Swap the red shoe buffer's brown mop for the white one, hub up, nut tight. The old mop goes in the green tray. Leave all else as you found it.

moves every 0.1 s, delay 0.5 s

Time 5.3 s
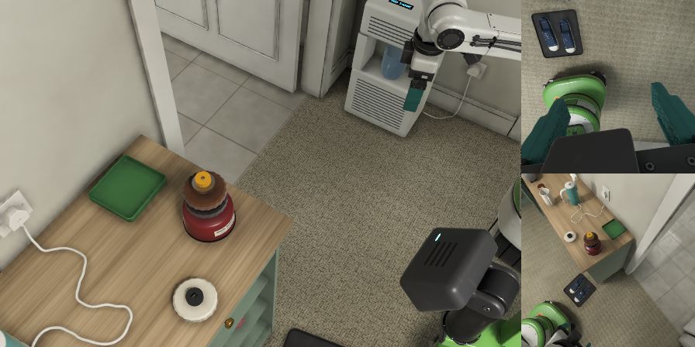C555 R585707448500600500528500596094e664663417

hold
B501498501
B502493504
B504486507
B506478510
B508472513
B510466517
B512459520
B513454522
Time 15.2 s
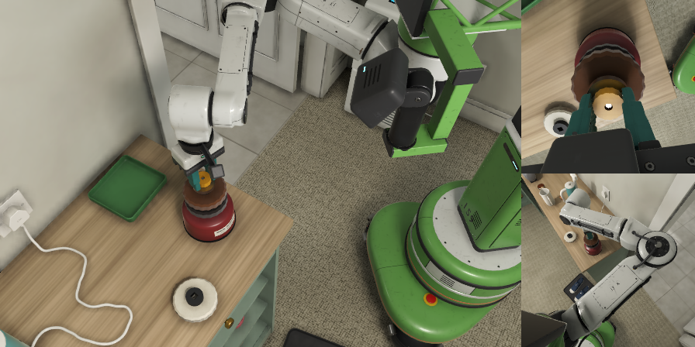C555 R470728402500600500560500580032e502661482

R500499500500440500500
R500499500500439500500e499507500
R500499500500439500500
R500499500500439500500e499507500
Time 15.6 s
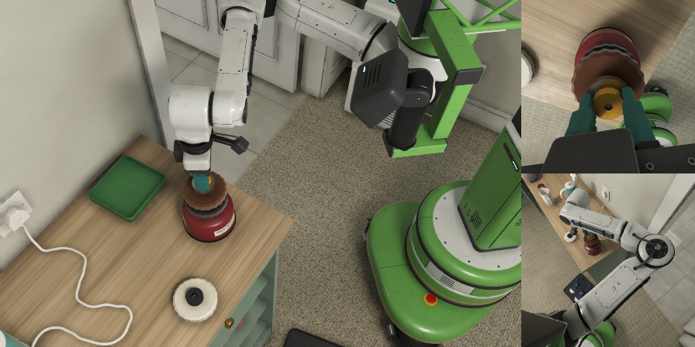C555 R470728402500600500475500597032e502666482

R500499500500440500500
R500499500500440500500e499505499
R500499500500439500500
R500499500500439499500e499505499
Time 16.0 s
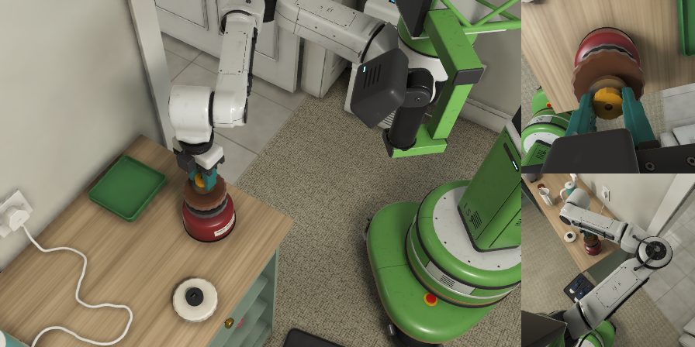C555 R470728402500600500409500541032e501669483

R500499500500440500500
R500499500500440500500e499503498
R500499500500439500500
R500499500500439500500
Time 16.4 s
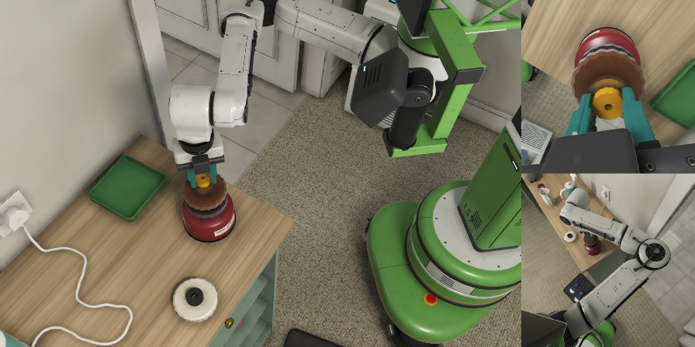C555 R470728402500600500411500455032e501672483

R500499500500439500500e499505499
R500499500500440500500
R500499500500440500500e499502498
R500499500500439500500
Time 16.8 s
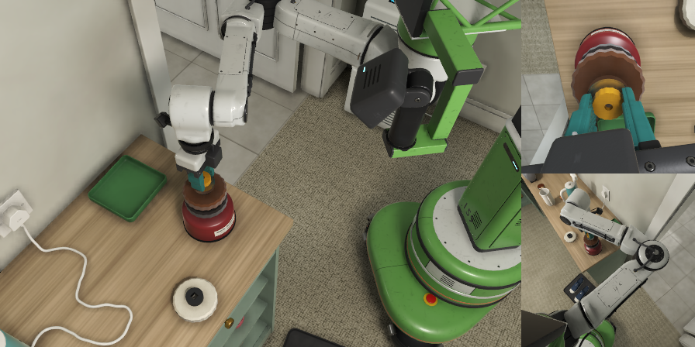C555 R470728402500600500480500402032e501675483

R500499500500443500500
R500499500500464500500
hold
hold
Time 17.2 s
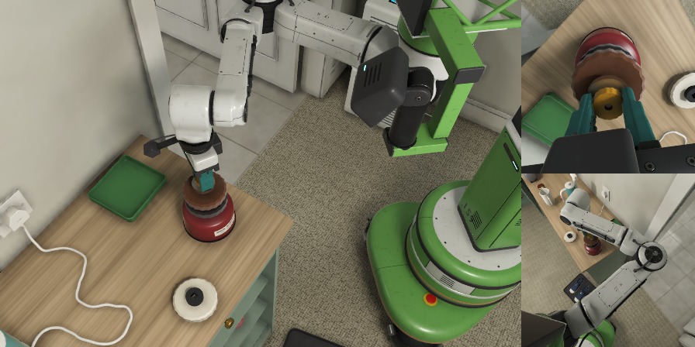C555 R470728402500600500563500423032e501677483

hold
R500499500500500500510
R500499500500500500509
hold
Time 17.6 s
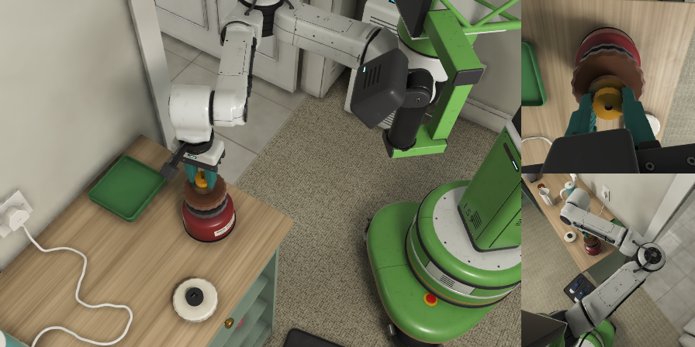C555 R470728402500600500594500467032e500679483

hold
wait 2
R500500500500513500500e500496500
R500500500500537500500
R500500500500554500500
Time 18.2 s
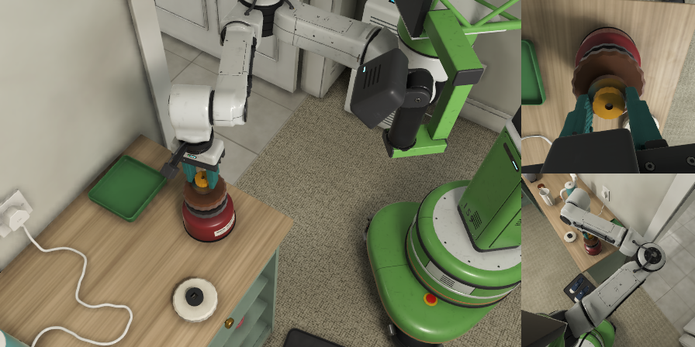C555 R470727402500600500594500467041e500679483

R501500500500559500500e500492499
R501499500500560500500
R500499500500560500500
R500499500500560500500e500493499
R500500500500560500500
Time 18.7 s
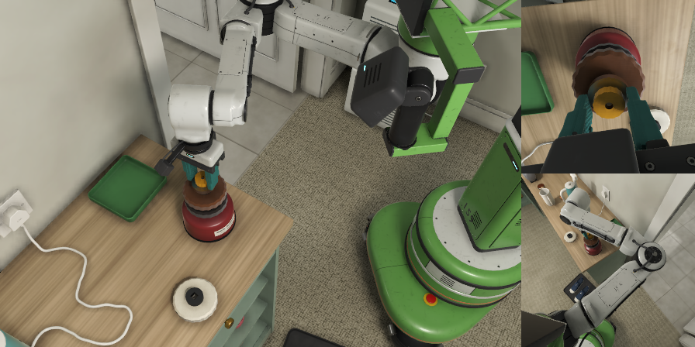C555 R470728402500600500577500436041e500678483

R500500500500561500500
R500500500500561500500e500493499
R501499500500560500500
R501499500500560500500e501493501
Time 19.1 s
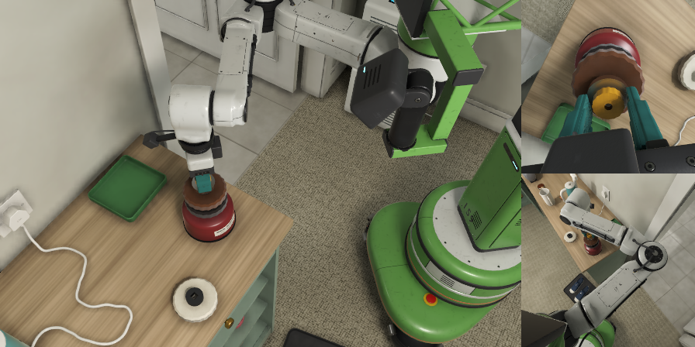C555 R470728402500600500499500400041e501675483

R500500500500560500500
R500499500500560500500e501491500
R500500500500560500500
R500500500500560500500e501492500
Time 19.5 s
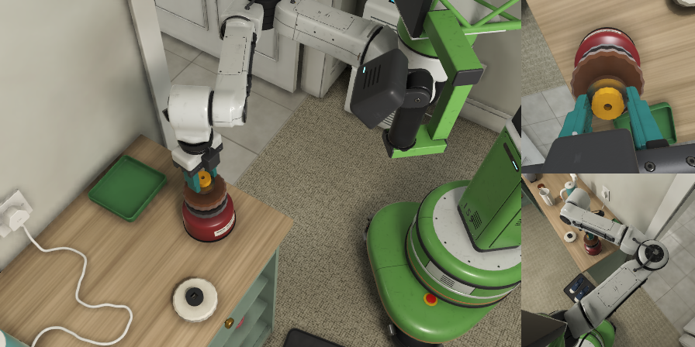C555 R470727402500600500421500438041e501672483

R500500500500560500500
R500499501500561500500e501490499
R500499500500561500500
R500499500500560500500e501489498
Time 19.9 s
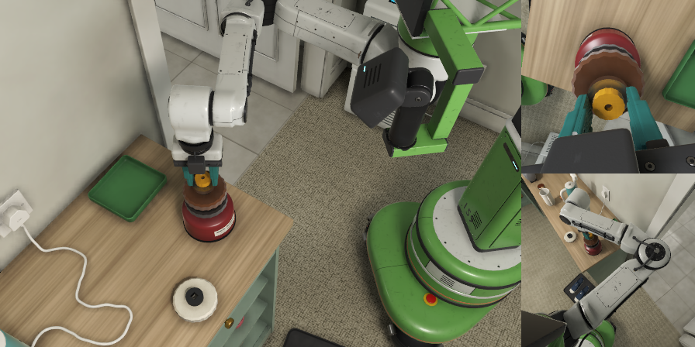C555 R470727402500600500402500522041e501669483

R501500500500560500500
R501500500500560500500
R500499500500547500460e502492501
R500499500500523500500
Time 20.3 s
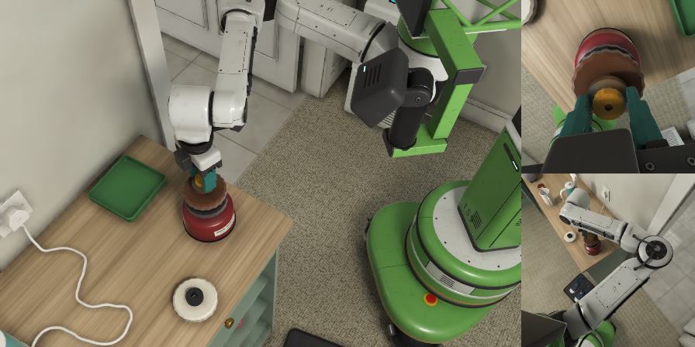C555 R470728402500600500456500590041e502666482

hold
hold
hold
hold
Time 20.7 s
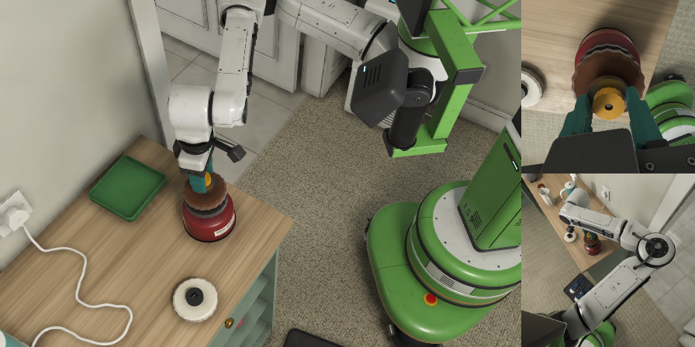C555 R470728402500600500540500592041e502662482

hold
hold
R500500500500487500500
R500500500500463500500
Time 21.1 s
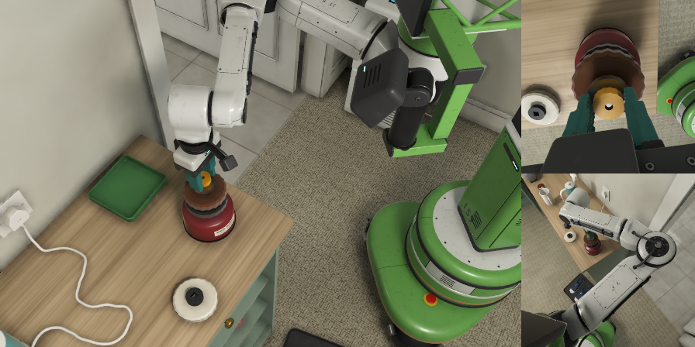C555 R470728402500600500550500586033e502661482

R500500500499446500500e499509501
R500500500499440500500
R500500500500439500500e499509501
R500500500500439500500
R500500500499439500500e499508500
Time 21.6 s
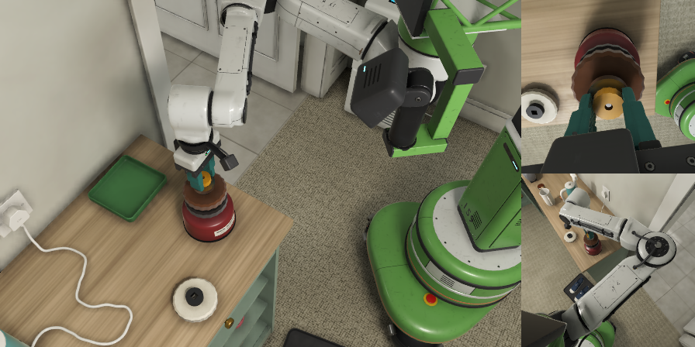C555 R470728402500600500544500590033e502662482

R500500500500439500500
R500500500500440499500
R500500500500440499500e499507500
R500500500500439499500
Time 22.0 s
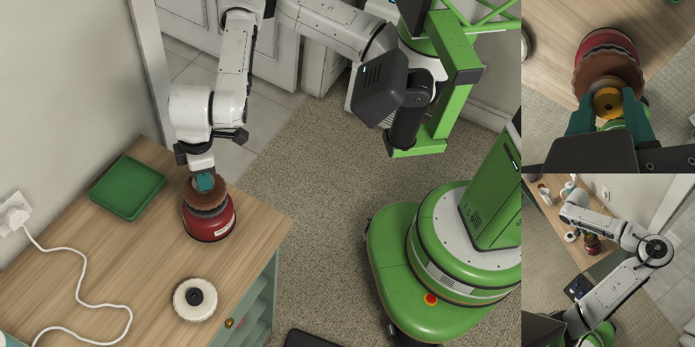C555 R470727402500600500452500588033e501667482

R500500500500439499500e499505499
R500499500500439499500
R500499500500439499500
R500499500500439499500e499505499
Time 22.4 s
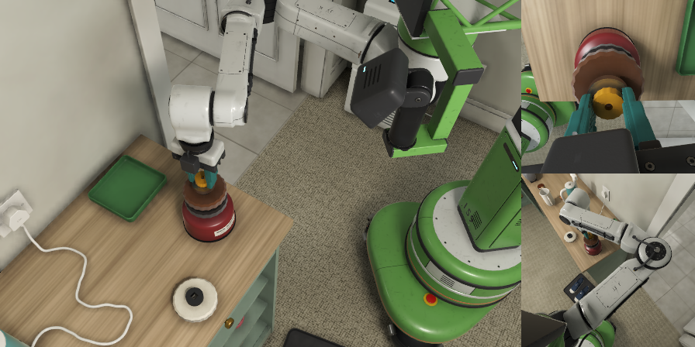C555 R470727402500600500402500517033e501670483

R500499500500439499500
R500499500500439500500e499505499
R500499500500439500500
R500499500500440500500e499502498
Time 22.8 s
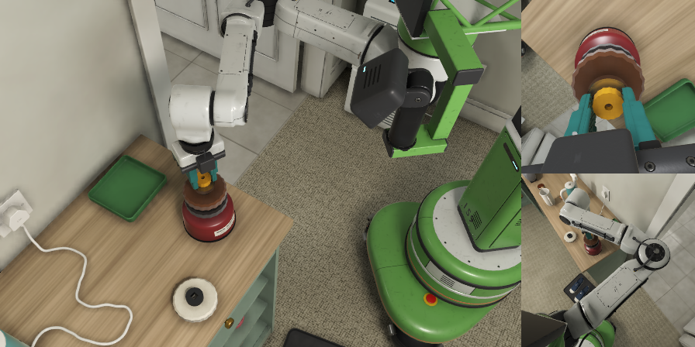C555 R470727402500600500425500434033e501674483

R500499500500440500500
R500499500500439500500
R500499500500439500500e499503498
R500499500500452500500
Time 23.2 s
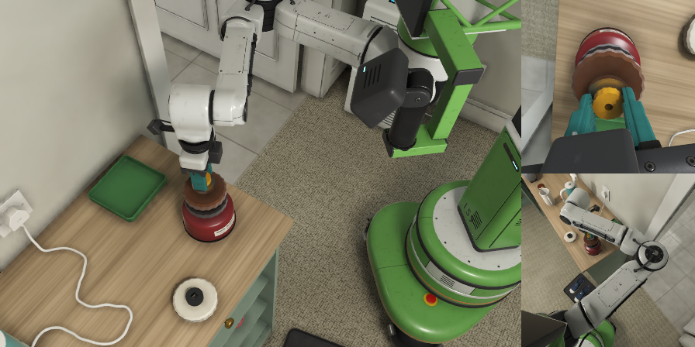C555 R470727402500600500506500400033e501676483

R500499500500476500500
hold
hold
R500500500500500500510
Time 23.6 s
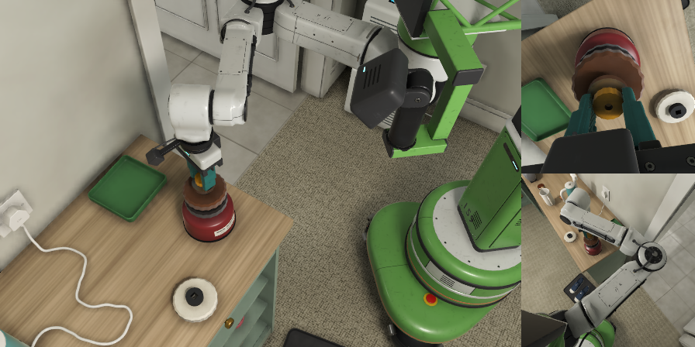C555 R470727402500600500581500442033e500678483

R500500500500500500508
hold
hold
R500499500500504500500
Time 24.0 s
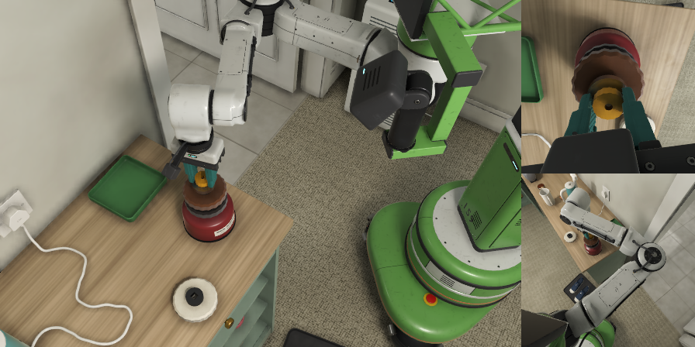C555 R470727402500600500596500471033e500678483

R500499500500525500500
R500500500500548500500e500494499
R500500500501559500500
R500499500500560500500
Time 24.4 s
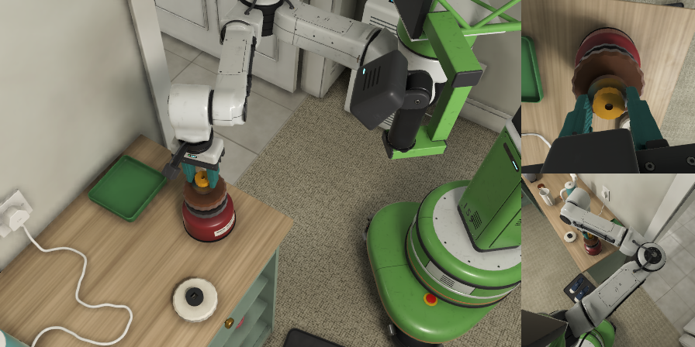C555 R470727402500600500596500471041e500679482

R501499500500560501500e501493501
R501500500500561501500
R500500500500561500500
R500501500500561500500e500493499
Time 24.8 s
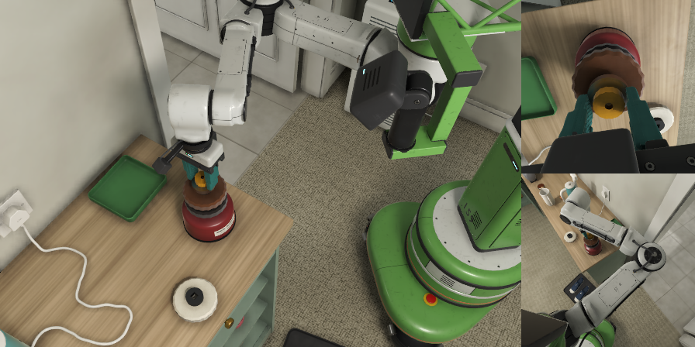C555 R470727402500600500572500431041e500677482

R500500500500561500500
R500499500500561500500e501490500
R500500500500561500500
R501499500500560500500
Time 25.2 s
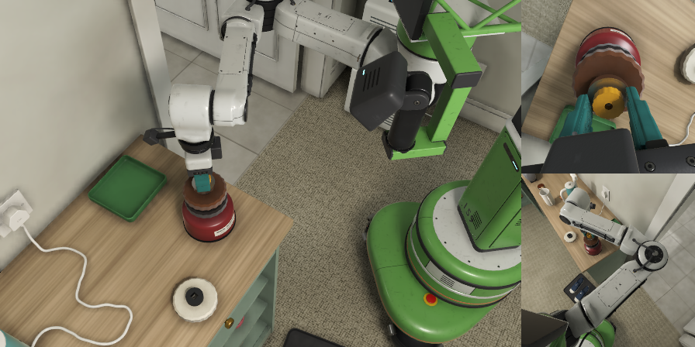C555 R470727402500600500491500400041e501675483

R501500500500560500500e501492500
R500500500500561500500
R500499500500561500500e501490499
R500500500500561500500
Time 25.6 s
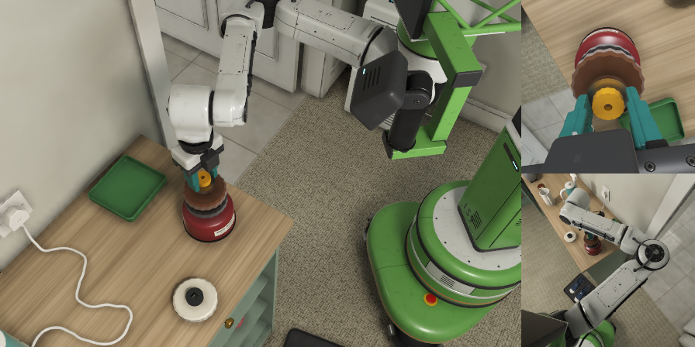C555 R470727402500600500416500446041e501671483

R500500500500561500500e502490501
R500500500500560500500
R500499500500560500500e502489500
R501500500500561500500
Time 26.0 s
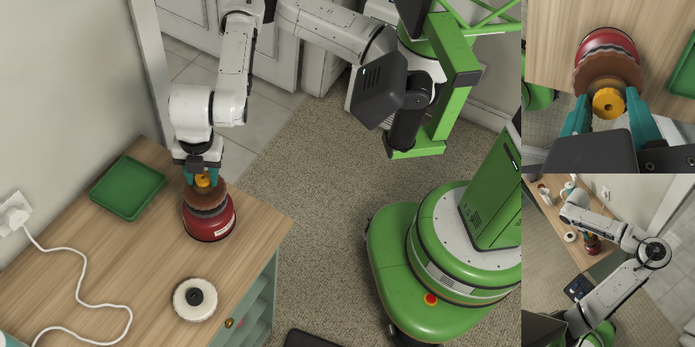C555 R470727402500600500405500531041e501668482

R501499500500561500500e502489499
R500500500500557501460
R500499500500536501500
R500500500500513500500
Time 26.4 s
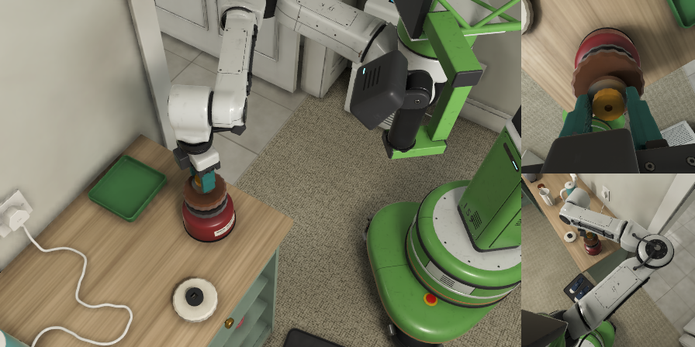C555 R470728402500600500465500594041e502664482

hold
hold
hold
hold
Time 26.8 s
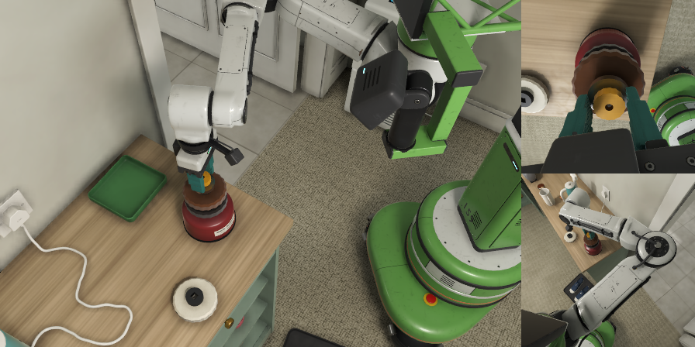C555 R470728402500600500546500589041e503660482

hold
R500499500499496500500
R500499500499475500500e500503501
R500499500500453500500
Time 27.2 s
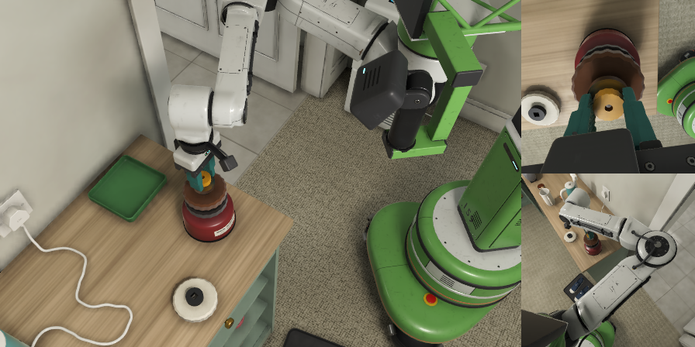C555 R470728402500600500551500586033e502660481

R501499500500442500500e499510502
R501499500500439500500
R501499500500439499500e499509502
R500499500500439499500
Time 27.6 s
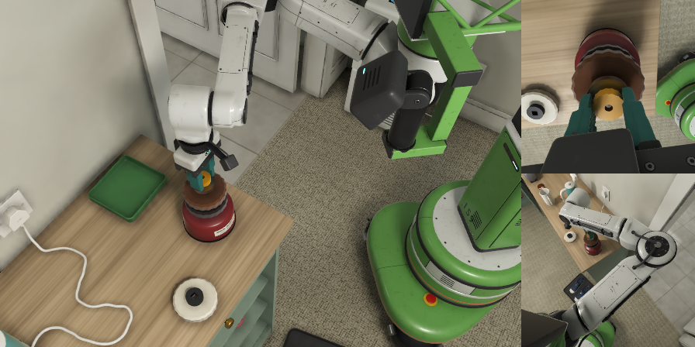C555 R470728402500600500537500593033e502661482

R500499500500439499500e499510502
R500499500500440499500
R500499500500440499500e499506500
R500499500500439499500
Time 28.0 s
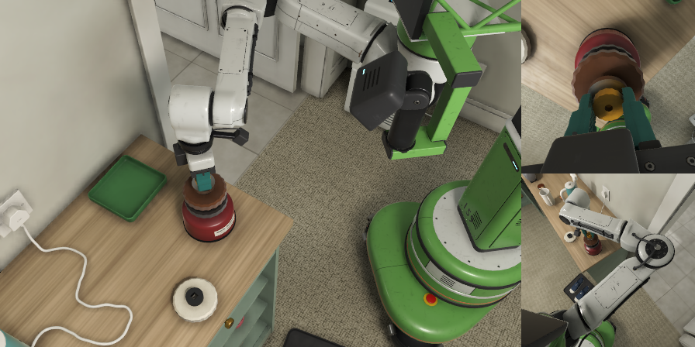C555 R470728402500600500452500588033e502665482

R500499501500439499500e499507500
R500499501500439499500
R500499501500440500500e499506499
R500499500500440500500
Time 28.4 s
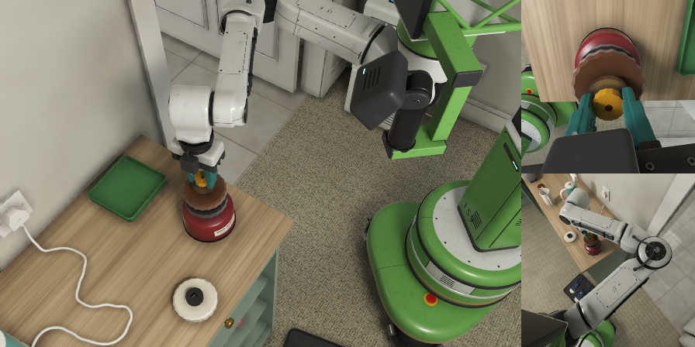C555 R470727402500600500402500518033e501669482

R499499500501439500500e499507500
R499499500501439500500
R499499500500439500500e499505499
R499499500500439500500
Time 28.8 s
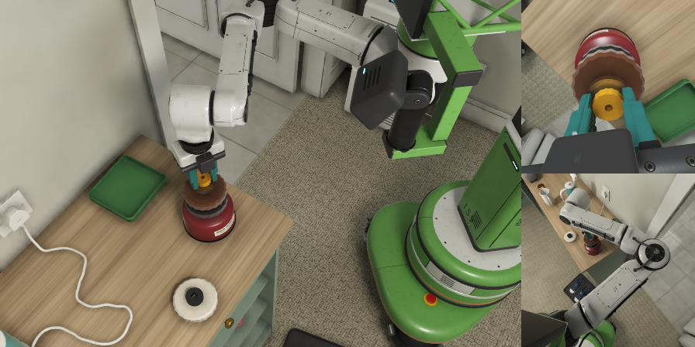C555 R470727402500600500425500434033e501672483

R499499500501440500500e499502498
R499499500501440500500
R499499500500439500500e499506499
R499499500500443500500
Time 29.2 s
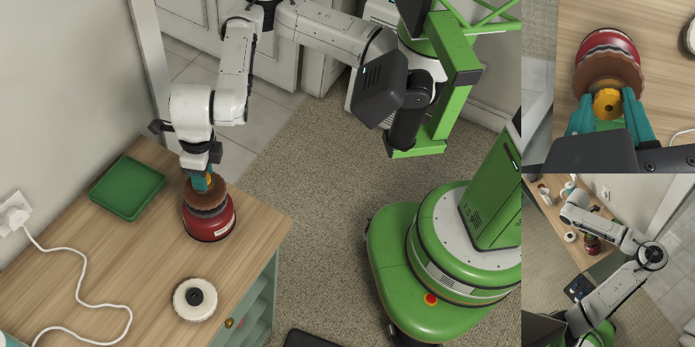C555 R470727402500600500505500400033e501676483

R499499499500464501500
hold
R500499499500498500500
hold
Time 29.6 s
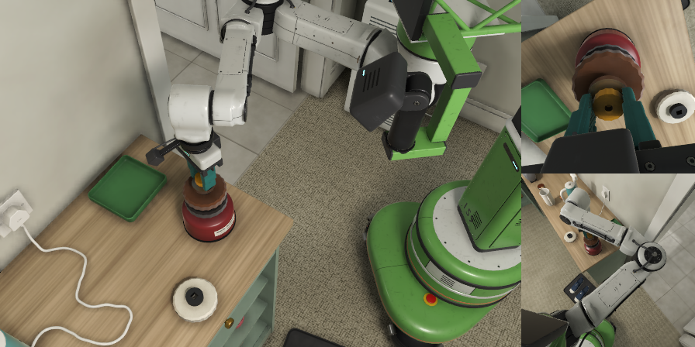C555 R470727402500600500581500441033e500678482

hold
R499499499500500500510
R499499499500500500508
hold
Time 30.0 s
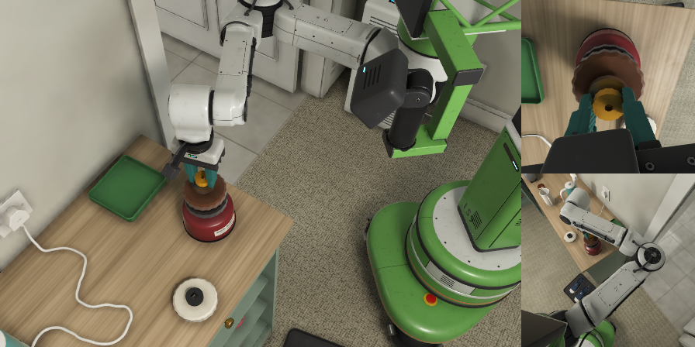C555 R470727402500600500595500470033e500679482

hold
R501500500500505500500
R501500500500525500500e501494501
R501500500500547501500
R500499501500558501500
R500499500500561500500e501494502
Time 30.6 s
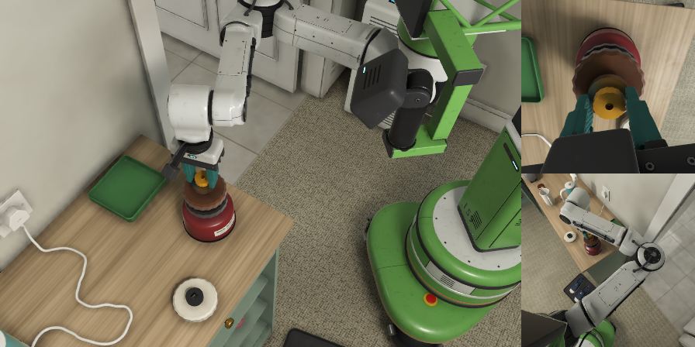C555 R470727402500600500596500470041e500679482

R500500500500561500500
R500500500500561500500e501491501
R501500500500561500500
R500499500500561500500
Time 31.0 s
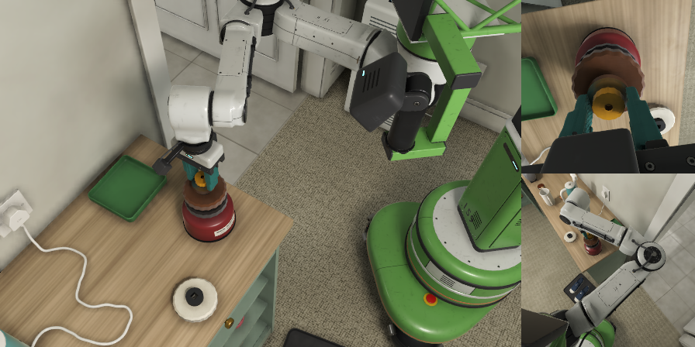C555 R470727402500600500572500431041e500677482

R500500499500560500500e501493501
R500500500500560500500
R500499500500561500500
R500500500500561500500e501492500
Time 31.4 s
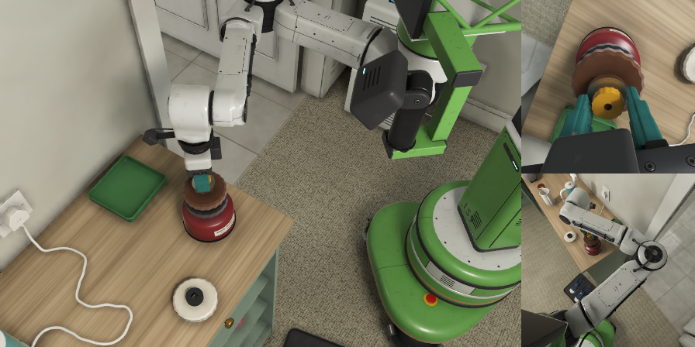C555 R470727402500600500490500401041e501674483

R501500500500561500500
R501499500500561500500e501490499
R500499500500560500500
R500499500500560500500e501490499
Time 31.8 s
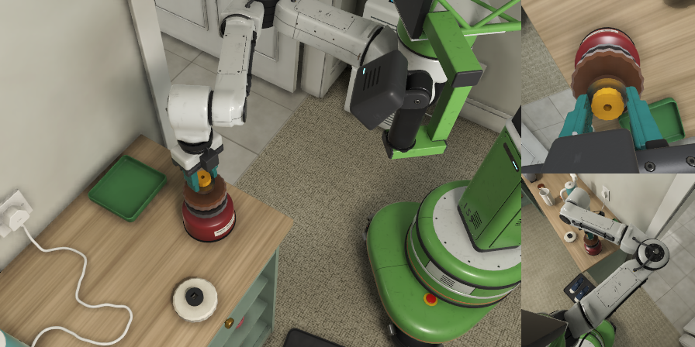C555 R470727402500600500416500446041e501672483

R500500500500561500500
R500500500500561500500e501489498
R500500500500561500500
R500499500500560500500e502489499
